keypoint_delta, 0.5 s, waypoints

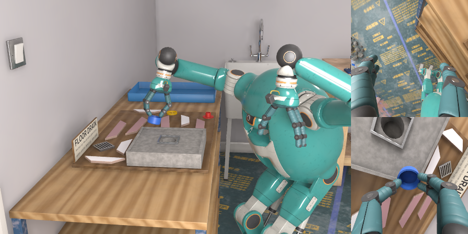R -91 490 1556, -23 96 -16, -91 -27 -32, 33, tips 0 -25 145, 12 25 147, -12 24 146. L 303 431 1119, -8 99 -12, -61 5 79, 126, tips 0 75 145, 12 -74 147, -12 -74 147. Base. Camera 628, -1 31 95, 100 2 0

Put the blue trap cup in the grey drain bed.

R526501389533498533566523524t500513496i500490497m500490497 L500500500500501500500501500
